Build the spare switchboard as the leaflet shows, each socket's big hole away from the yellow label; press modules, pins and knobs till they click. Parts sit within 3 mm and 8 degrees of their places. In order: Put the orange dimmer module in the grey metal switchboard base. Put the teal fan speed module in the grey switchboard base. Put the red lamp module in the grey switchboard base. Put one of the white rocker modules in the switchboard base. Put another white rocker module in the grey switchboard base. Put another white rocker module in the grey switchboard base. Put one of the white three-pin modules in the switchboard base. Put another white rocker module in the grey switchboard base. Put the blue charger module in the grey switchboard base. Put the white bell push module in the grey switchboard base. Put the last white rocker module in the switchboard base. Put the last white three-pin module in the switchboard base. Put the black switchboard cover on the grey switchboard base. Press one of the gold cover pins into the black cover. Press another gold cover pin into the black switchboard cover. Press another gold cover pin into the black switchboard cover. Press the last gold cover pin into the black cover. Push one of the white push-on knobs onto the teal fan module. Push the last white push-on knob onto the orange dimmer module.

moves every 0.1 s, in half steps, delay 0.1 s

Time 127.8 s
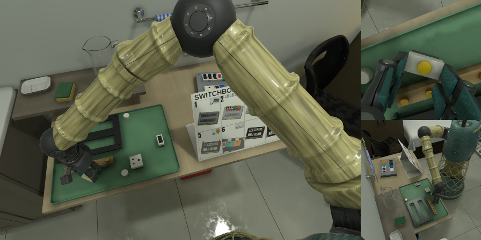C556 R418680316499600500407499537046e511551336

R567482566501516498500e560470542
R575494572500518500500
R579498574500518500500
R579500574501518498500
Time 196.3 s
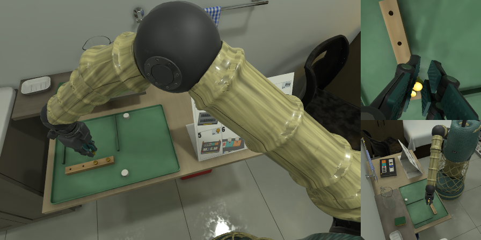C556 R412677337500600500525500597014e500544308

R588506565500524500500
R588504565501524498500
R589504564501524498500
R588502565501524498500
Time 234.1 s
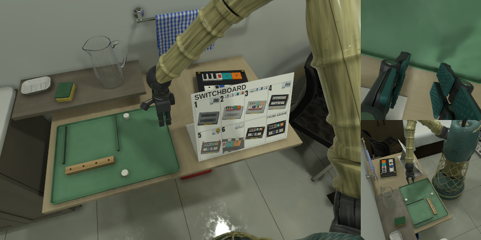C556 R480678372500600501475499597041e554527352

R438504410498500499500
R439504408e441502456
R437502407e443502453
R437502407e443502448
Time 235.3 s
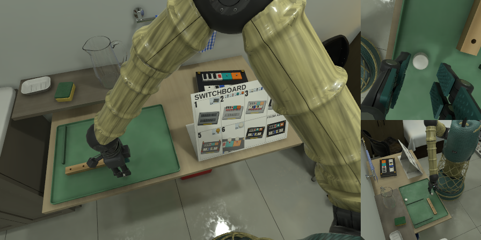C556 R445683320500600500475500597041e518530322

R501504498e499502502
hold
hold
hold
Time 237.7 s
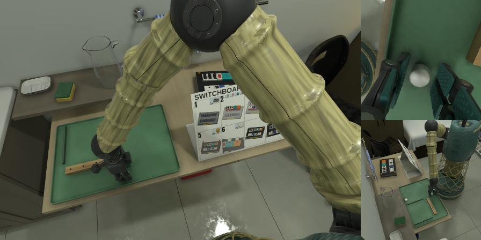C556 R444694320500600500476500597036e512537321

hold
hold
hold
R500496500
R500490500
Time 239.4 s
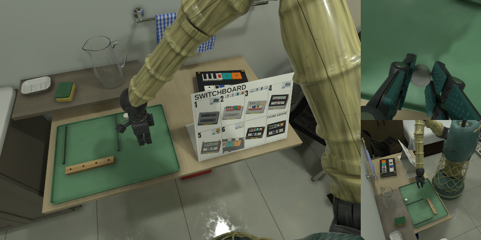C556 R465679353500600500476500597025e538527340

R567500588e565506553
R567498588
R570496587
R571496586
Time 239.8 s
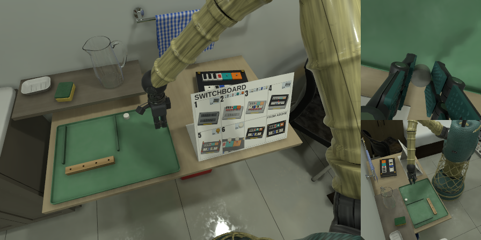C556 R480679373500600500476500597025e553528352

R573498582
R575496581
R579494579
R580494577e579512534
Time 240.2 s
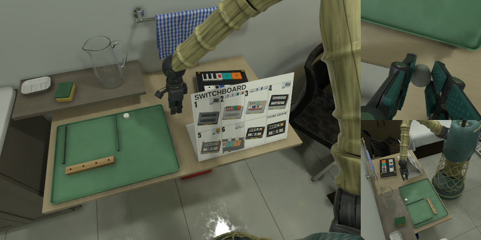C556 R497678392500600500476500597025e568529361

R578494576e580512532
R581494575e577512526
R580490572500500500500e575510520
R582490573e574514518
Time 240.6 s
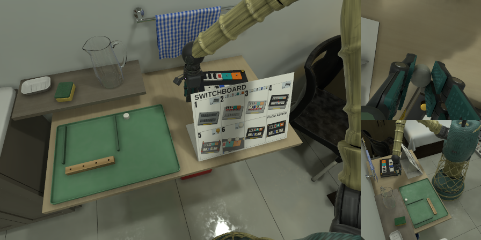C556 R514677408500600500476500597025e586532368

R582490573e571514516
R582492573e569516515
R582490573e568518512
R579490570e564520510
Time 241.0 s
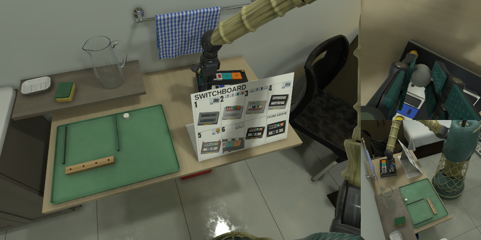C556 R533675425499600500476500597025e604536372

R575490568
R573490564
R565490558
R559494551
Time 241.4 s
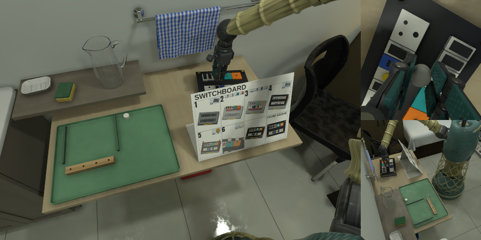C556 R549673440499600500476500597025e617540374

R548502543
R536506534e524522510
R527512525
R520514515
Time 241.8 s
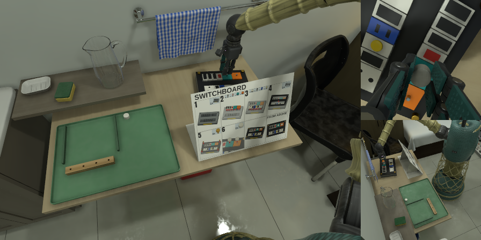C556 R559674449500600500476500597025e624545376

R512512508
R504510505
R500506500
hold
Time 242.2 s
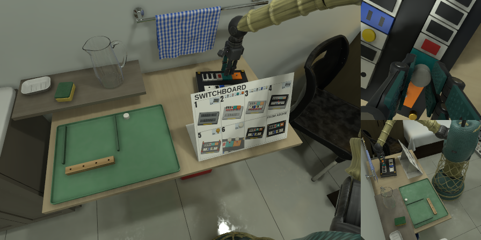C556 R562677451500600500476500597025e626547378

hold
R499498497
hold
hold
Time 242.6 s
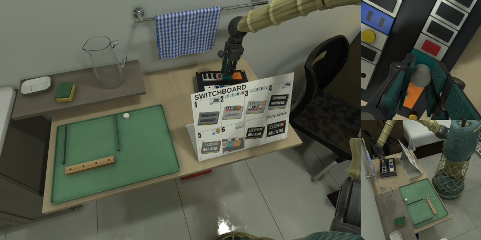C556 R562677451500600500476500597025e625547378

hold
hold
R501502498
R502502496
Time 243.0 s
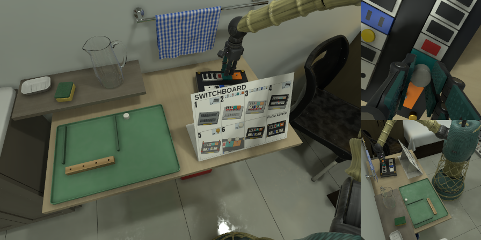C556 R562677451500600500476500597025e625548378

R503504495
R502506496
R499508497
R498510499
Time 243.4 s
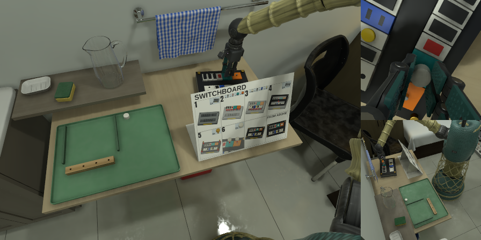C556 R562679450500600500476500597025e625548378

R500510500
R501510498
R499510497
R499510497
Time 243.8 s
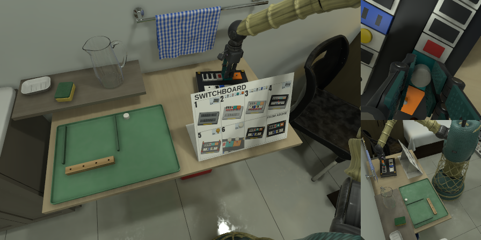C556 R562681450500600500476500597025e625549379

R500516500
R500520500
R500522500
hold
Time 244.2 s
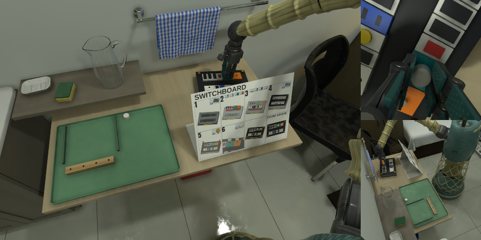C556 R562681450500600500476500597025e624550379

hold
R500512500
R501506498500500500513
R500504500
R500502500
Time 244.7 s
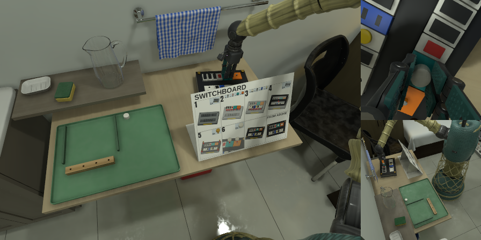C556 R562681450500600500476500597027e624549379

hold
hold
R499492497
R497486496
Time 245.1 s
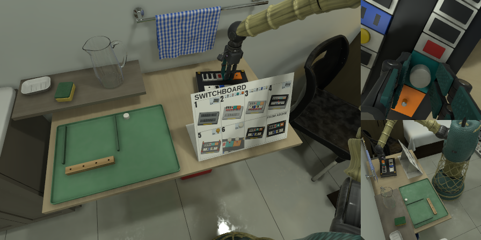C556 R562682450500600500476500597038e624549379

R489472490499504502500
R477462484499508502503
R456462471499514502500e485472486
R437472456500520504500
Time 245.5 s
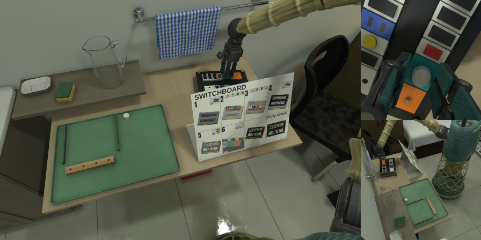C556 R560677449499600500479500598041e624546377

R422488446499526506500
R412500439499528506500
R407508436499530506500
R410512438499532506500
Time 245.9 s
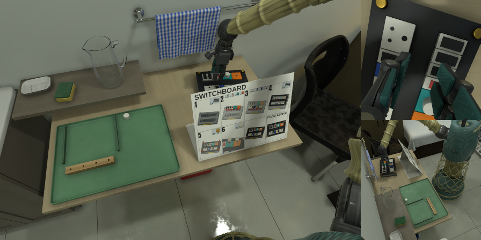C556 R544674438495600500497500600041e613539374

R409512440501532507500e426482487
R408512442501530507500e423482483
R407512441500530509500
R406510443503532508500
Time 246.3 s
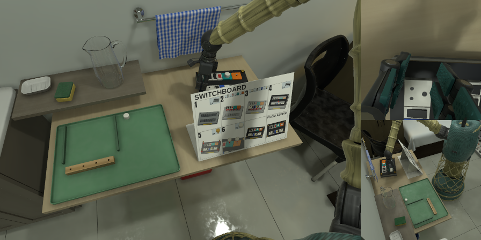C556 R524677425491600502520500598041e596534371

R406512443503532508500
R408512444503530508500
R408512446504530506500
R406512447504532506500
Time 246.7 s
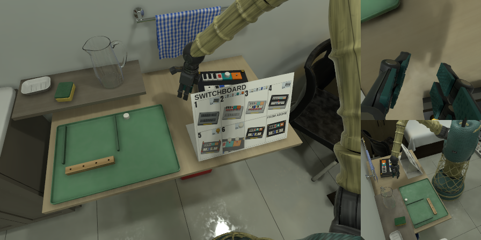C556 R503680412486599507542500591041e574530363

R403510448504530506500
R403508448504530506500
R404508455505530507500
R402506459506530505500
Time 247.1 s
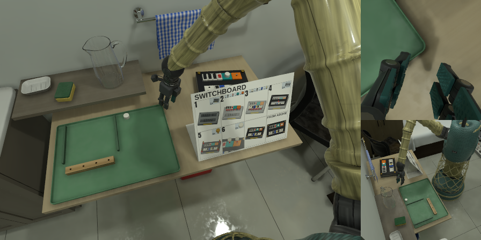C556 R482682401485598513563500578041e549529351

R397502465504530505500
R396498471504530505500
R397494481506530505500
R397490490507530504500
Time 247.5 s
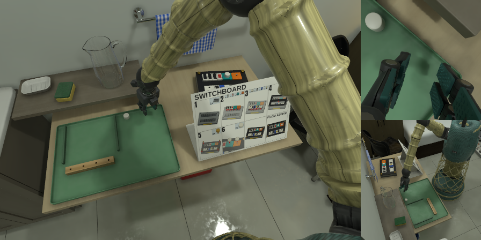C556 R460683393485597520579500561041e526532334

R403490497507528504500
R417496505505522503500
R439504509505516503500
R462510508504510502500
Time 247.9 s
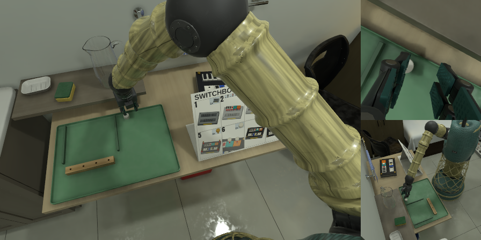C556 R439681392488596527590500544041e509540320

R483510503e489514503
R495504502e500504509
Re503500504
hold
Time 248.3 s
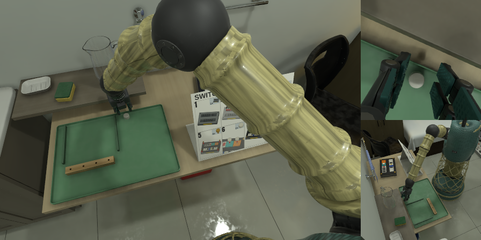C556 R433683393488595528592500540041e505544319

hold
hold
R500506500
R501512498
